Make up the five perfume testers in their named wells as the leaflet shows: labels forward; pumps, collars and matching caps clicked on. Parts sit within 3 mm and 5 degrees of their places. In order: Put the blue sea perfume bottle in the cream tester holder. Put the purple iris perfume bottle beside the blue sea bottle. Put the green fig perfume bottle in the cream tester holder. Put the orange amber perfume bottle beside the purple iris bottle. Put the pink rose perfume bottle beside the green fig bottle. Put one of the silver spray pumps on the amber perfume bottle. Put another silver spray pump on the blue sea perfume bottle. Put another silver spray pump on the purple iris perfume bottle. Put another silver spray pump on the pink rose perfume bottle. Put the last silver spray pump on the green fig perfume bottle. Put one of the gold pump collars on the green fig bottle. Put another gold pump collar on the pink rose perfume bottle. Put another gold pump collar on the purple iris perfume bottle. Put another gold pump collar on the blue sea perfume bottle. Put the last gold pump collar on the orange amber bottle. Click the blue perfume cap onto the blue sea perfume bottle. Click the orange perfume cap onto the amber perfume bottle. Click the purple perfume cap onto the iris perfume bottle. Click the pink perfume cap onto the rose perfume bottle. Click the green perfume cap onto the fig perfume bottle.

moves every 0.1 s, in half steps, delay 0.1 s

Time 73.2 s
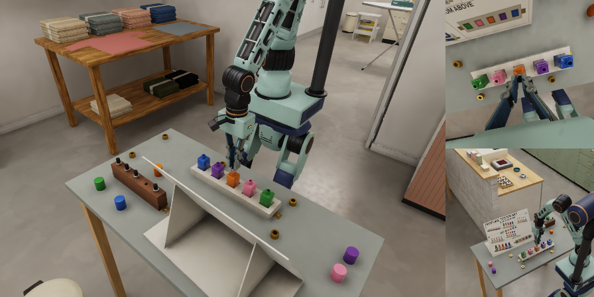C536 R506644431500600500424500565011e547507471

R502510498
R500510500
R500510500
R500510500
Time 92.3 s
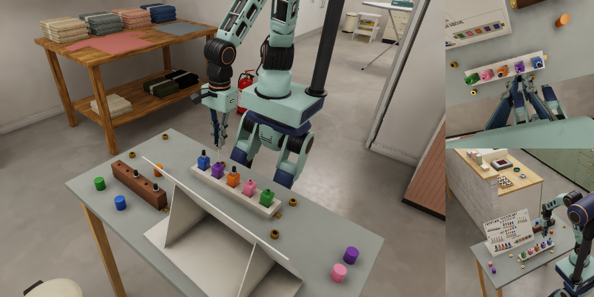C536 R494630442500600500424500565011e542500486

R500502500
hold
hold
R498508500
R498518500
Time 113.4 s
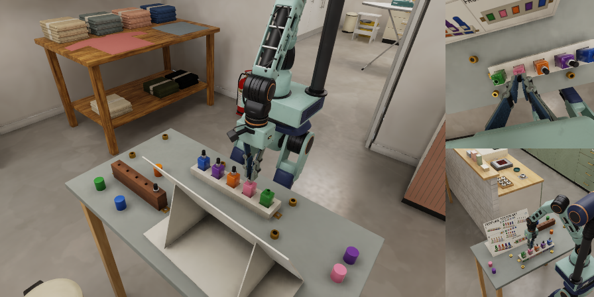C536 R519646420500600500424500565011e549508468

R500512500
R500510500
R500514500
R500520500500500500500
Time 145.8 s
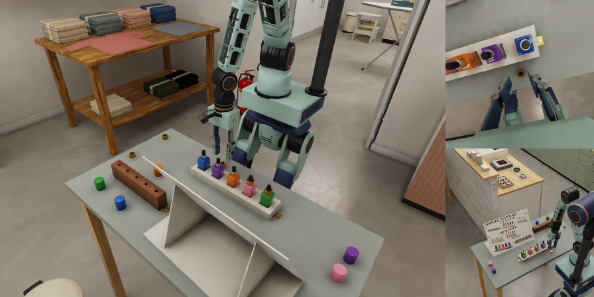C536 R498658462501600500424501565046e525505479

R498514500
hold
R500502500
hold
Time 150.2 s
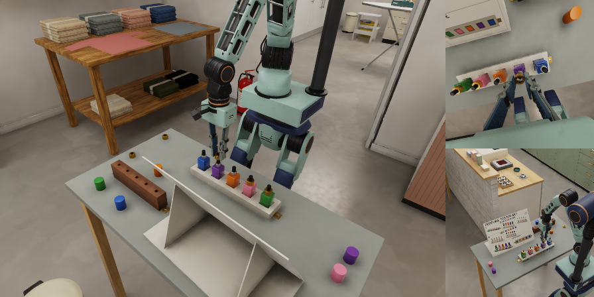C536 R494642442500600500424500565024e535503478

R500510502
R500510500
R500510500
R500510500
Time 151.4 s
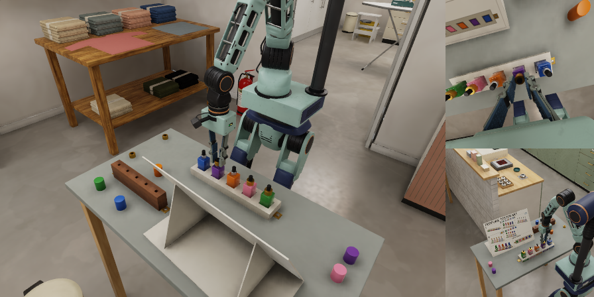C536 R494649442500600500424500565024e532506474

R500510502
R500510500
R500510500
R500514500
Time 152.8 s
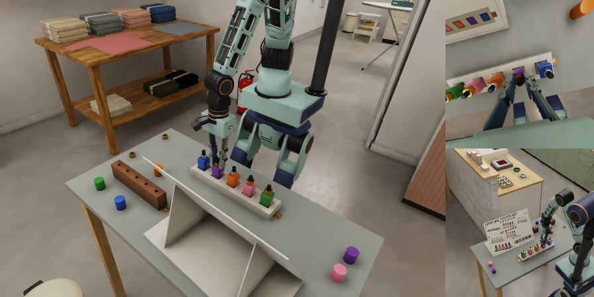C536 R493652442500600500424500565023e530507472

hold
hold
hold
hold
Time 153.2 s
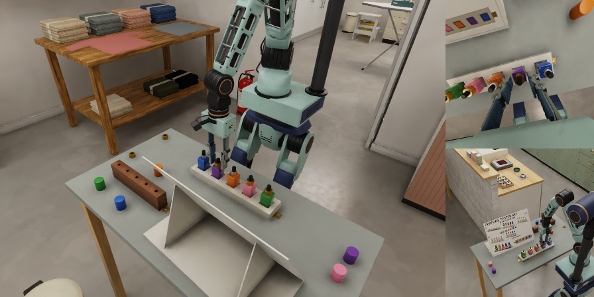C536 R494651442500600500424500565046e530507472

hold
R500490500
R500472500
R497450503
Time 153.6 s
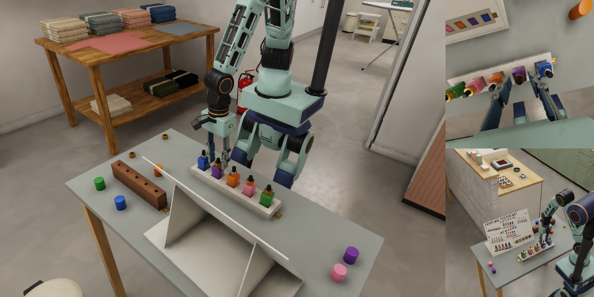C536 R493651442500600500424500565046e531507473

R491430512
R475436530
R451468557
R433500576
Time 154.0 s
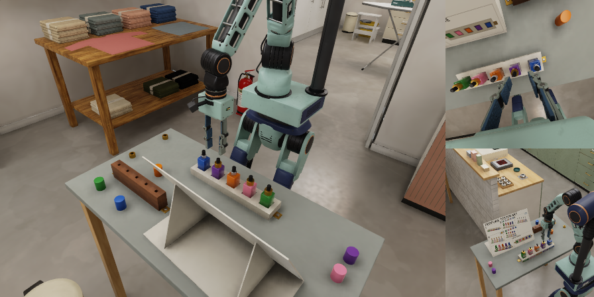C536 R490637446500600499424500565046e535501483

R430518581
R430524579
R430524579
R430524579
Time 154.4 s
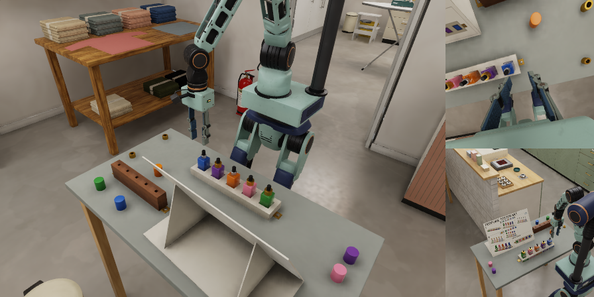C536 R477640462501600500424501565046e526502486

R430524581
R430524581
R432524580
R432524580
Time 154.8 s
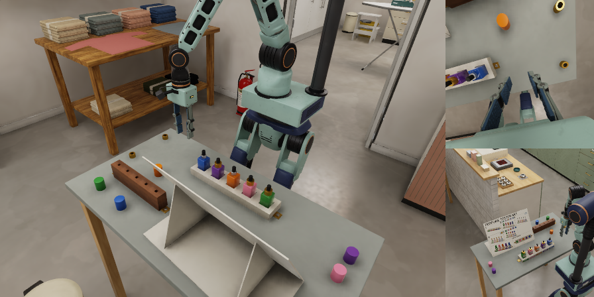C536 R460646482501600500424501565046e514505489

R430524579e442526514
R430526579
R430526579
R440528571
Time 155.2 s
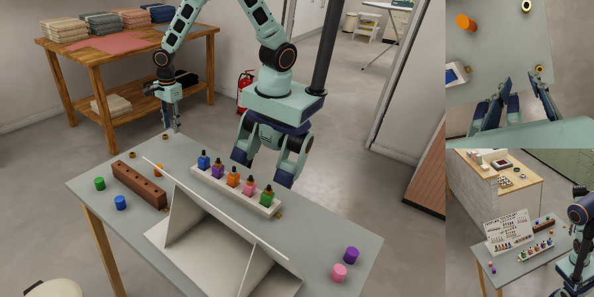C536 R445652500501600500424501565046e500511493

R456532554
R473532533
R487528512
R498522502
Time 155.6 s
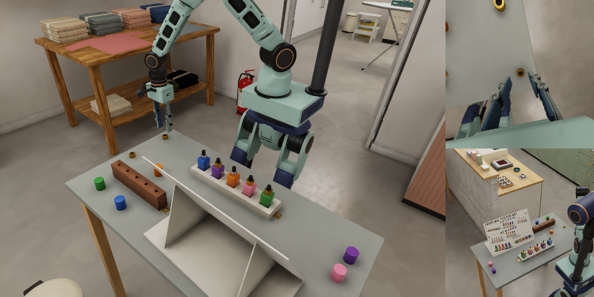C536 R437658510501600500424501565046e489518498

R500514500
R500506500500500502500
hold
hold
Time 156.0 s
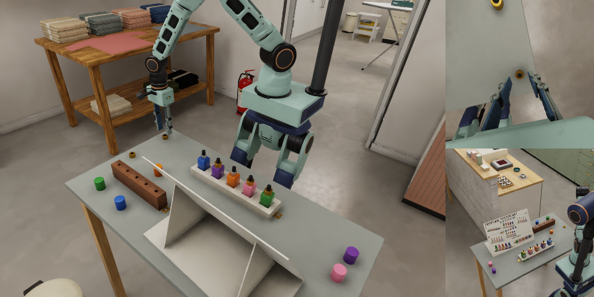C536 R436661511500600500424500565046e487520498

hold
R500512500
R500522500
R500528500
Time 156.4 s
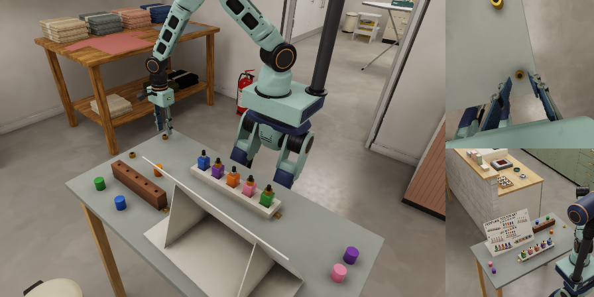C536 R436662510500600500424500565046e487520498

R500528498
R500522498
R500514500
hold
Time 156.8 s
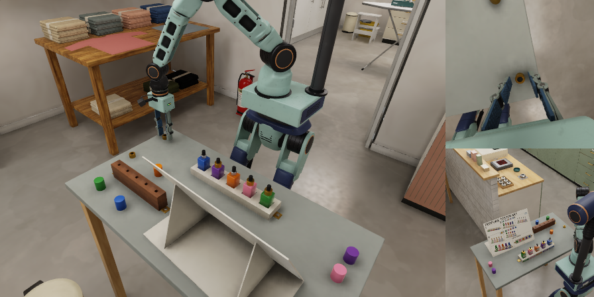C536 R436668510500600500424500565046e483524499

hold
hold
R500500500500500500467
hold
hold
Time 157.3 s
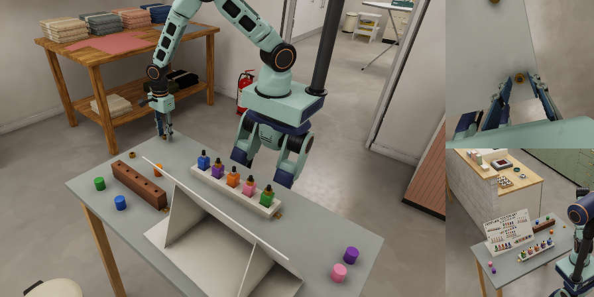C536 R436668510500600500424500565044e483524499

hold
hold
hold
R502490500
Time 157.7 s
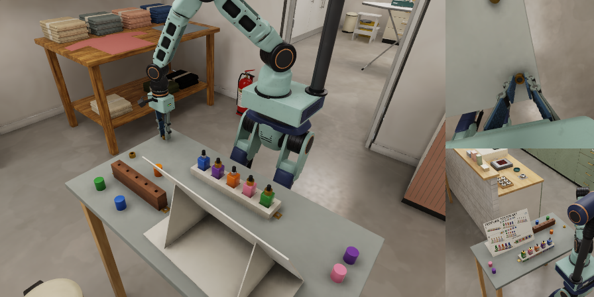C536 R436668510500600500424500565024e483524499

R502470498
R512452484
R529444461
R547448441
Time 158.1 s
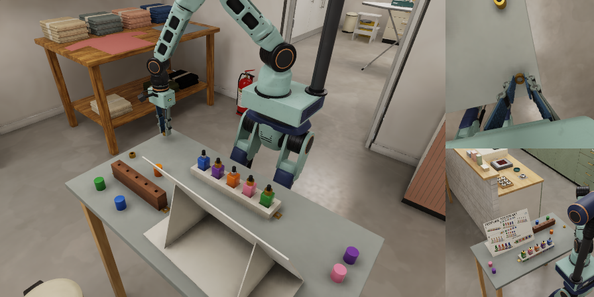C536 R438661508500600499424500565024e487520498

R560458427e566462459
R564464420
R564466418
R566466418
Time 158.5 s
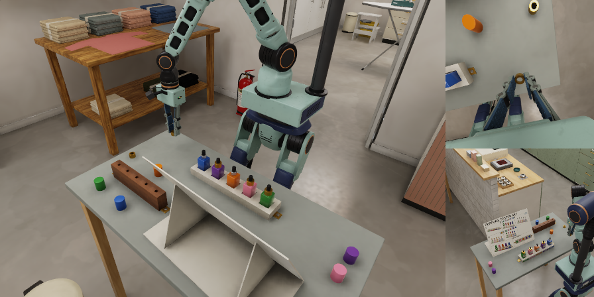C536 R451651491499600500424499565024e502511491

R566466418
R564466420
R564466418
R566466418
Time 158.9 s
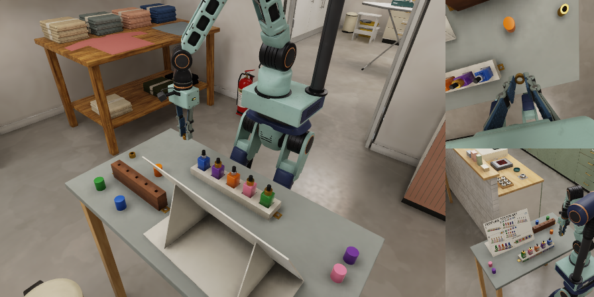C536 R465644473499600500424499565024e517505486

R566466418
R558478428
R545492440
R528508463
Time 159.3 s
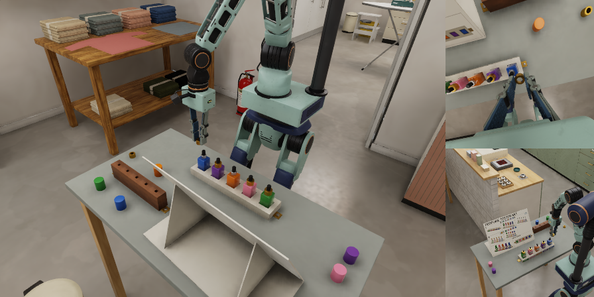C536 R477638458499600500424499565024e528501485

R512518484
R503520497
R500514500
R500506500
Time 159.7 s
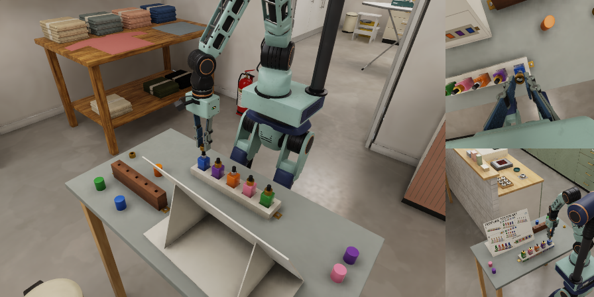C536 R481641453500600500424500565024e529503482

hold
hold
R498502502
R498506502
R500510502
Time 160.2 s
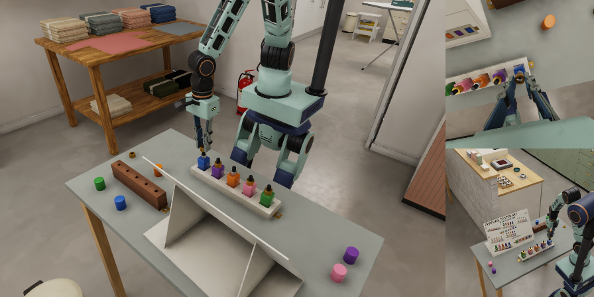C536 R480642453500600500424500565024e528503481

R500512500
R500512500
R500510500
R502510500
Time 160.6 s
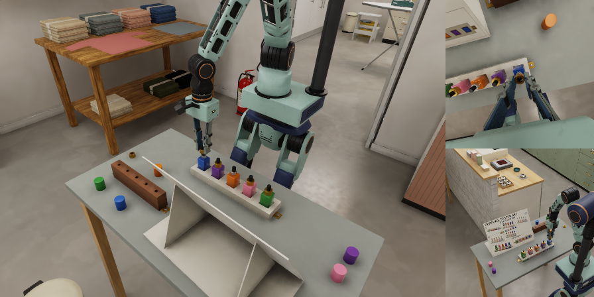C536 R480645453500600500424500565024e527504480

R502510500
R500510500
R500510500
R500510500
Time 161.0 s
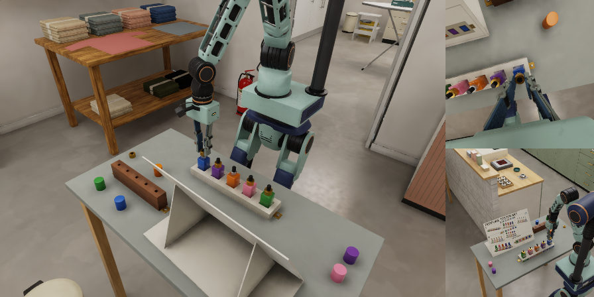C536 R481647453500600500424500565024e526505479

R500510500
R500510500
R500510500
R500510500
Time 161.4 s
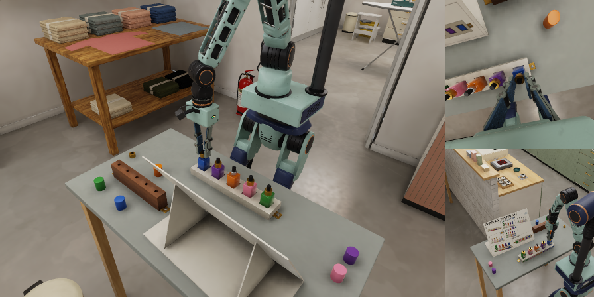C536 R481649453500600500424500565024e524506477

R500512500
R500512500
R500512500e499508487
R500516500
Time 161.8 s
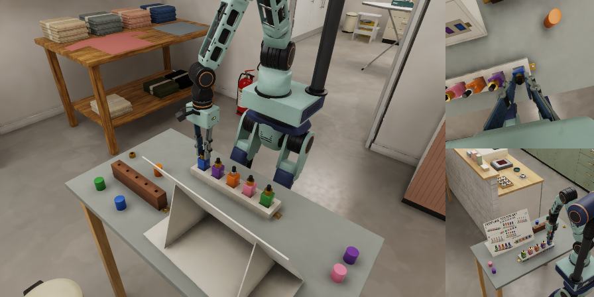C536 R481650453500600499424500565024e523507476

R500520500
R500524500
R498500500
hold
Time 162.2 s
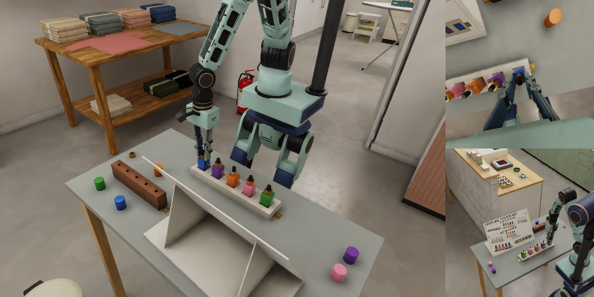C536 R481651453500600499424500565024e523507475

hold
hold
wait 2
R500500500500500500522
hold
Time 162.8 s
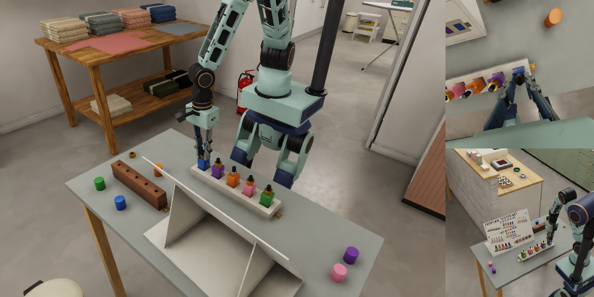C536 R480651453500600500424500565024e524507475

hold
hold
hold
hold
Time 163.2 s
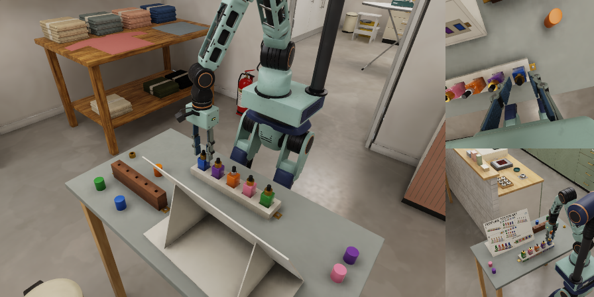C536 R480651453500600500424500565046e523507475

R500498500
R500482502
R500460502
R491440504
R476432507
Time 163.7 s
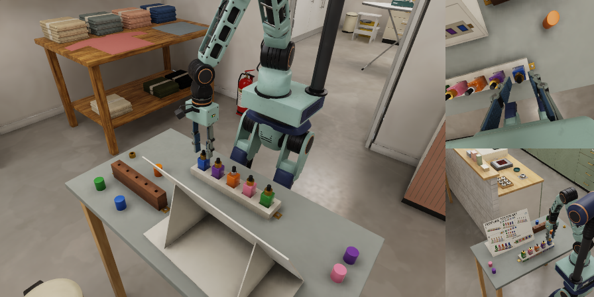C536 R480648453500600500424500565046e526505478

R443454517
R413488526
R398514529
R397524531
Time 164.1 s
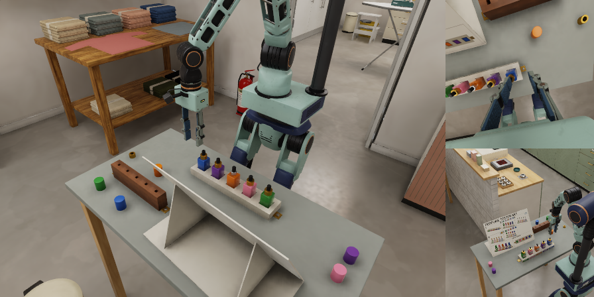C536 R472637456500600499424500565046e524504483

R401526532
R402524530
R400524530
R400524530
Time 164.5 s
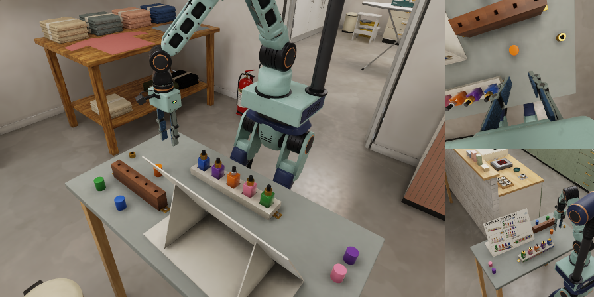C536 R447642464501600500424501565046e509512479

R399526532e434550494
R399526532
R402528530
R406532529
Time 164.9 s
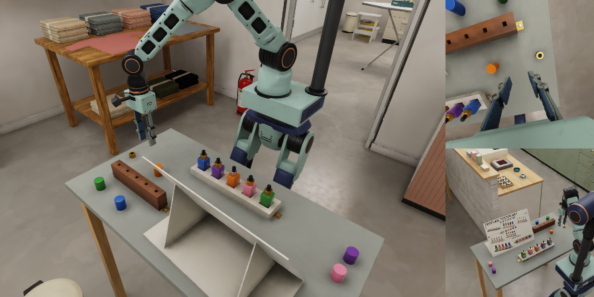C536 R428647470501600500424501565046e493523479

R428540522
R456546513
R480538506
R494526501
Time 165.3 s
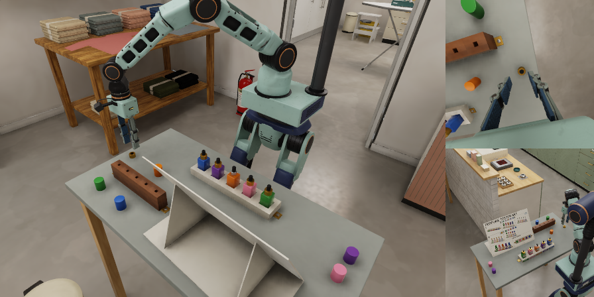C536 R410657477501600500424501565046e481536481

R500516500
R500510498
R500506498
hold
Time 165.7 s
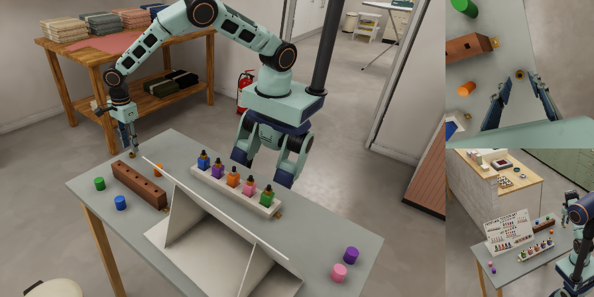C536 R409661477500600500424500565046e479538481

R502500500
hold
R500500500
R500510502
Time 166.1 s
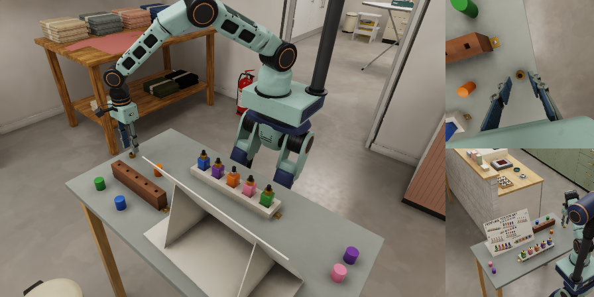C536 R409661477500600500424500565046e479538481

R502520502
R502528502
R500530500
R500522500
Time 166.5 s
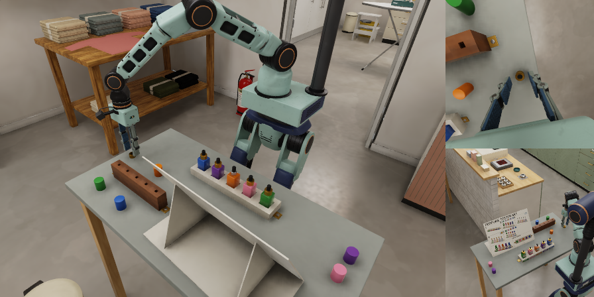C536 R409665477500600500424500565046e478540481

R500514500
hold
R500502500
hold
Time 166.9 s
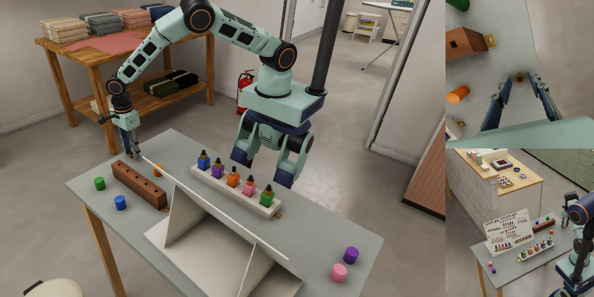C536 R409668477500600500424500565046e477542481

hold
R500500500500500500466
hold
hold
hold
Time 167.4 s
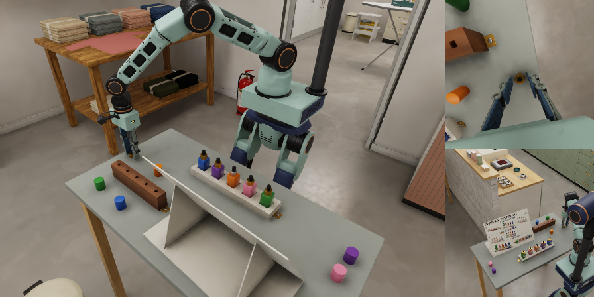C536 R409668477500600500424500565034e477542481

hold
hold
R500498500
R502480500
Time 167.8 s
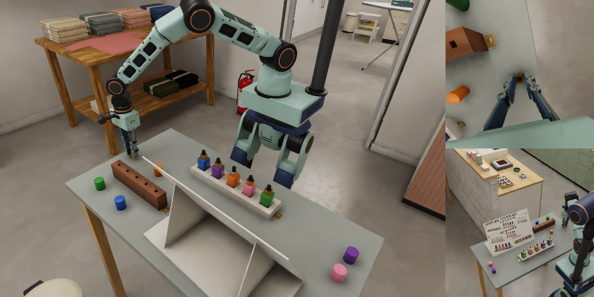C536 R409668477500600500424500565023e477542481

R507462497
R527452487
R554452475
R579460464
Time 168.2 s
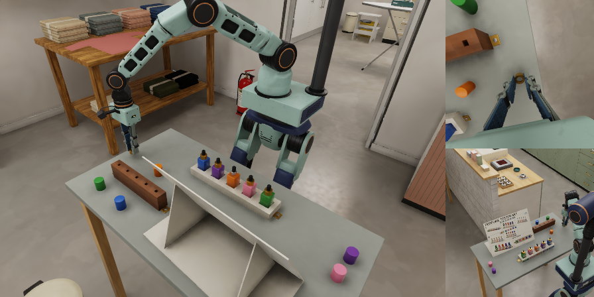C536 R412662476500600499424500565023e481537480

R593470456e567446473
R595476457
R597476455
R597476457
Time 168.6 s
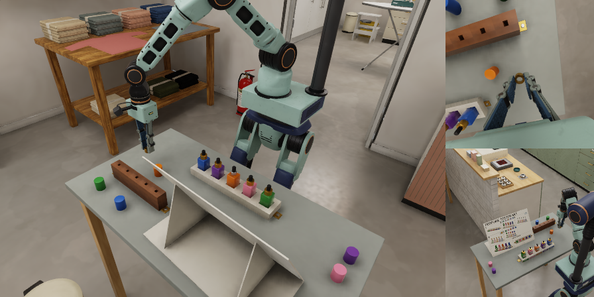C536 R430654467499600499424500565023e495524476

R597478455
R595478455
R595478457
R597476457
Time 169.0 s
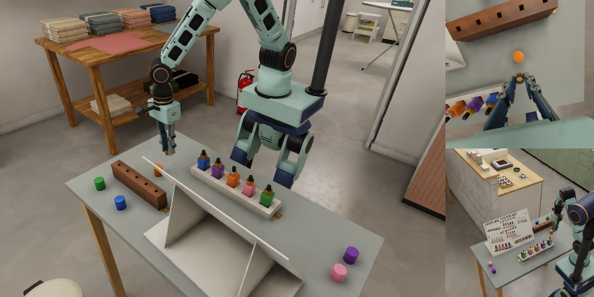C536 R449650458499600500424500565023e510514474

R597476455
R597478455
R597478457e565478502
R595476457
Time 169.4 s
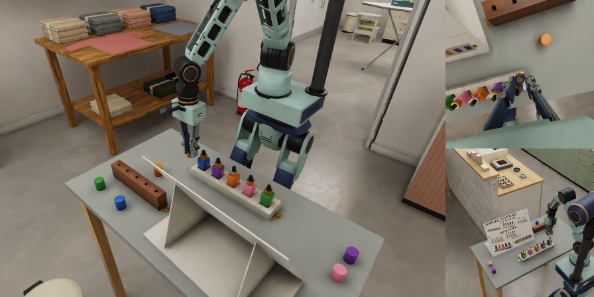C536 R472644447499600500424500565023e524508475

R597476455
R595480457
R593482456
R579492464
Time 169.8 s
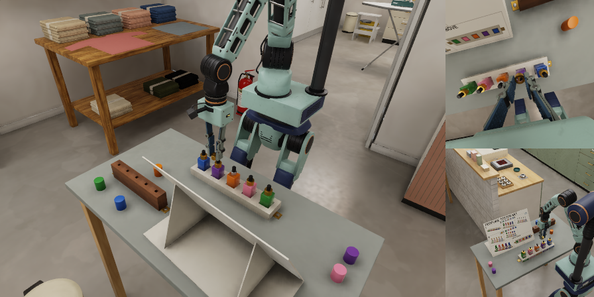C536 R493639437499600500424500565023e537503477

R559506474
R530518486500500498500
R509522496
R500518500
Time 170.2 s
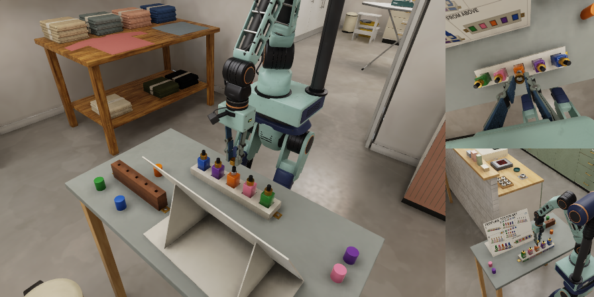C536 R506640431500600500424500565023e543503476

R498510500
hold
R500500500
hold
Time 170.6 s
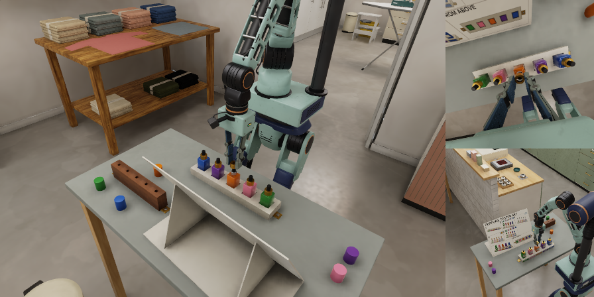C536 R506642430500600500424500565023e542504474

hold
hold
R500504500
R502508502
R502512502
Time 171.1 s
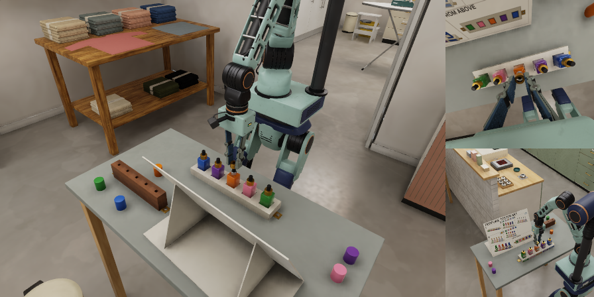C536 R506642431500600500424500565023e542504474

R500512502
R500510500
R500510500
R500510500
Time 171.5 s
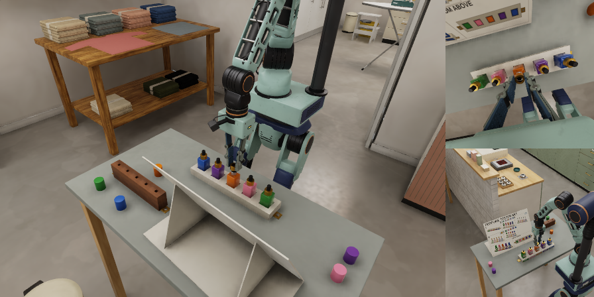C536 R507645431500600500424500565023e541505472

R500510500
R500510500
R500510500
R500510500
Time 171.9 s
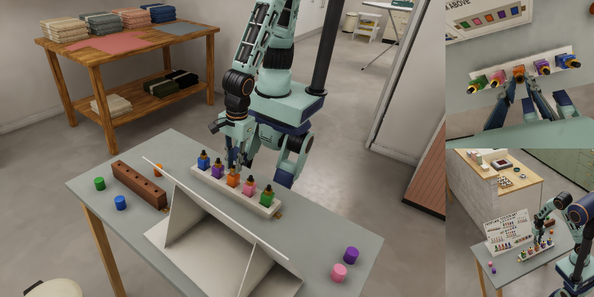C536 R507647431500600500424500565023e541506471

R500510500
R500510500
R500510500
R500512500
